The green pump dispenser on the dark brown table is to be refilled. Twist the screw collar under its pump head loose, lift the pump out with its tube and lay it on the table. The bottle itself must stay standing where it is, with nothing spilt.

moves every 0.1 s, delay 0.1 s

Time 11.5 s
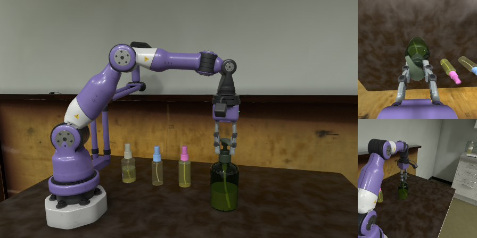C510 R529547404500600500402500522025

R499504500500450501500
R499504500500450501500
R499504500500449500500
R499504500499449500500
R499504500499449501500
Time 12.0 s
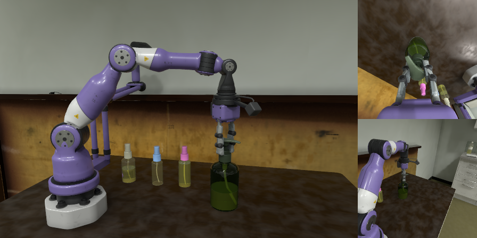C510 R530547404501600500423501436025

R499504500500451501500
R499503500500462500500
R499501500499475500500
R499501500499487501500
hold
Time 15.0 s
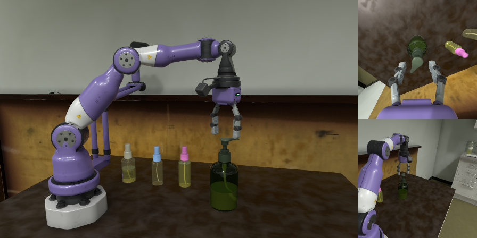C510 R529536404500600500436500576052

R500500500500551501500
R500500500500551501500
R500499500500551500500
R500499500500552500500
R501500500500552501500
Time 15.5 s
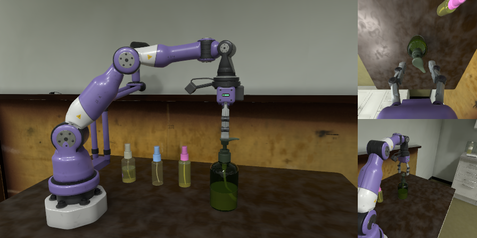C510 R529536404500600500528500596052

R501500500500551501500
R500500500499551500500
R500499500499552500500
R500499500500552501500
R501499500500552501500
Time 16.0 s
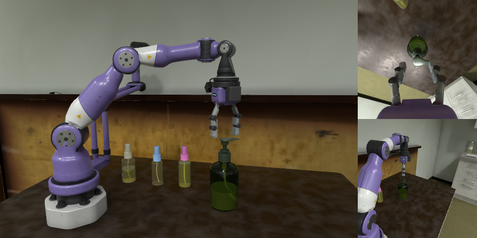C510 R529536404500600500596500528052

R501499500500552500500
R500499500499551500500
R500500500499551500500
R501500500500552500500
R501500500500550500500
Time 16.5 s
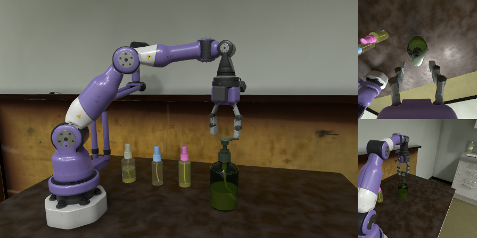C510 R529536404500600500576500435052

R501505500500534501500
R500511500500517501500
R500514500500509500500
R499515500500507499500
R499519500499505500500
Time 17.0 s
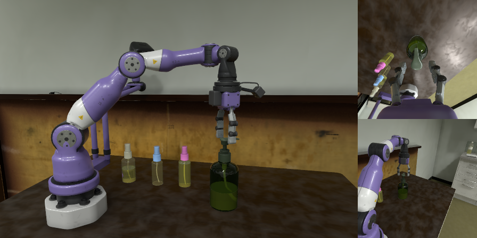C510 R530540404500600501529500404052

R500519500499503501500
R500511500
hold
hold
hold
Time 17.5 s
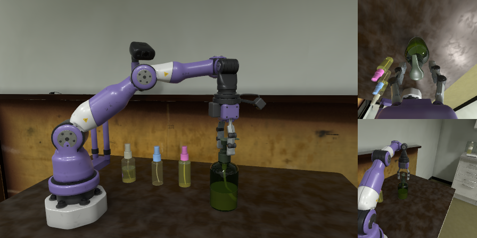C510 R530546404500600500523500403052

R499498500500500502500
R498496501500500504500
R499496500500500504500
R500496500500500504500
R500496501500500504500
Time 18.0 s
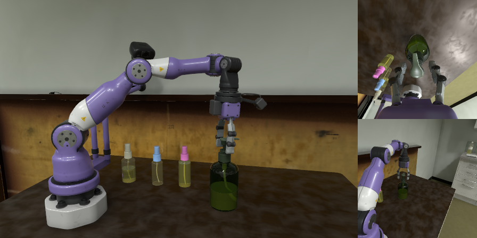C510 R529545404494600500524501403052

hold
R501496501500500502500
R501498500
R501510498500500495500
R502521500501500488500
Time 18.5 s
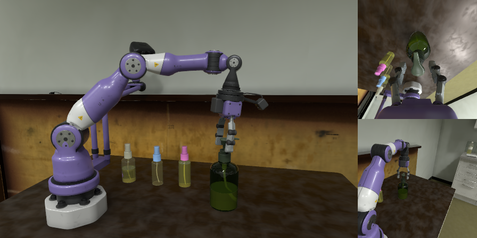C510 R529545404491600499524501403052

R501519503502500489500
R500510501
R500503499
hold
hold
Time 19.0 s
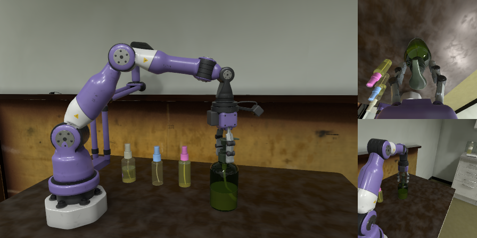C510 R529552404502600500524500403052

R500500500
R500500500500500500460
R500499500500500501460
R500499500500500502460
R500499500
R500500500500500500461
hold
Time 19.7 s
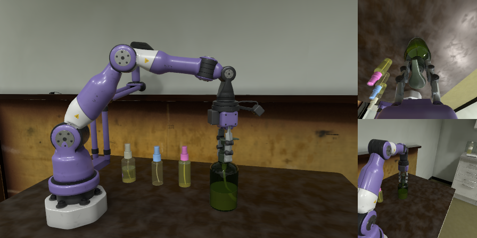C510 R529551404500600500524500403033

R500501500500499500500
R500502500500492500500
R500504500500482500500
R500504500500467500500
R500504500500454500500
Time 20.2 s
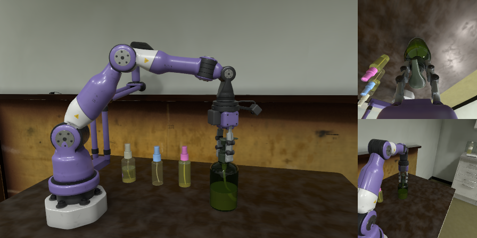C510 R529551404500600500543500410032

R500504500500448500500
R500504500500447500500
R500504500500447500500
R500505500500447500500
R500505500500446500500
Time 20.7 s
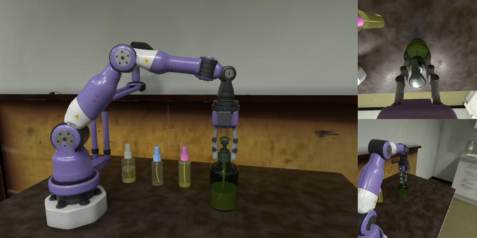C510 R529551404500600500599500485032

R500505501500446500500
R500505501500447500500
R500505500500447500500
R500505500500447500500
R500505500500447500500
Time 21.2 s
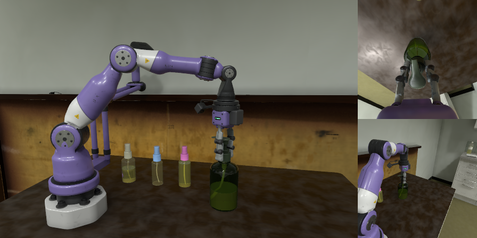C510 R529551404500600500565500576032

R499506500500447500500
R499506500500447500500
R500506500500446500500
R500506500500447501500
R499506500500447500500
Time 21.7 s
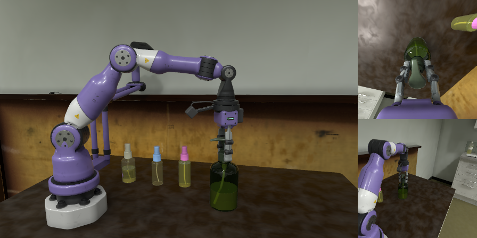C510 R529551404500600500470500595033

R499506500500447500500
R500506500500446501500
R500506500499446501500
R499507500499447500500
R500507500500447500500
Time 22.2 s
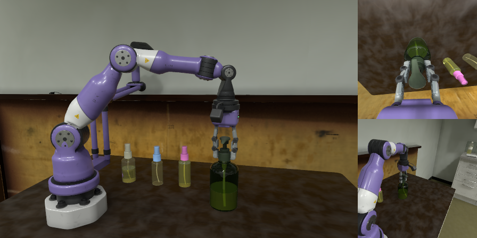C510 R529550404500600500403500525033

R500507500500447500500
R500507500500446500500
R500507500500446500500
R500507500500447500500
R500507500500447500500
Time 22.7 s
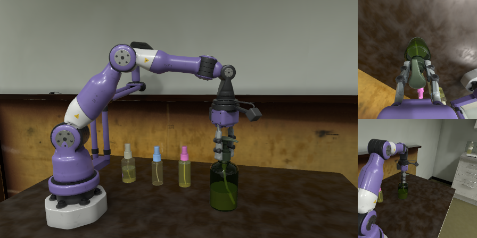C510 R529550404500600500427500432033

R500507500500449500500
R500504500500461500500
R500502500500475500500
R500501500500487500500
hold
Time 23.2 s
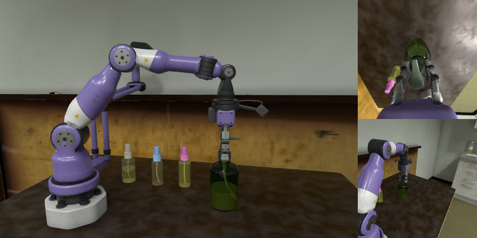C510 R529550404500600500489500401032

hold
R500501500500499500540
R500501500500499500540
R500501500500500500540
R500501500500500500540
R500501500500500500540
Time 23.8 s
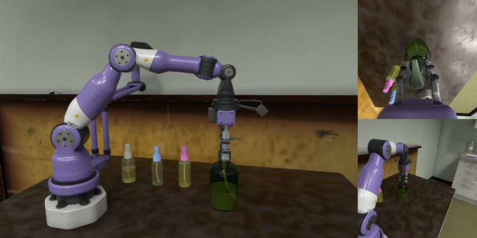C510 R529550404500600500491500400032

R500501500500500500540
hold
hold
R500499500500502500500
R501499500500511500500
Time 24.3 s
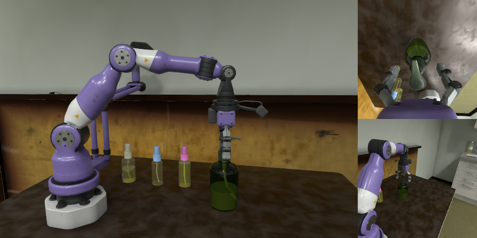C510 R529551404500600500491500400082

R502499500500522500500
R504498500500532500500
R506497500500539500500
R505497500500543500500
R504497500500546500500
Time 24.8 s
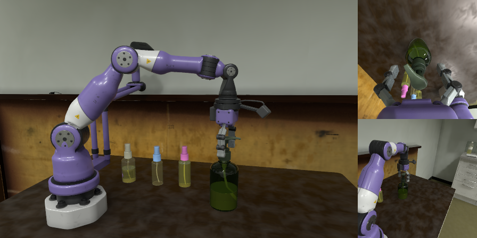C510 R531549404500600500447500415082

R502498500500547500500
R501500500500547500500
R500500500499547499500
R500499500498546498500
R500499500497546497500
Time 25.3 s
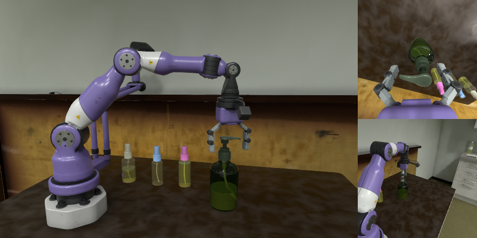C510 R532549404501600499401501489082

R500500501495546496500
R500500501494546493500
R499500500493546491500
R498501500493546489500
R498502501493545488500
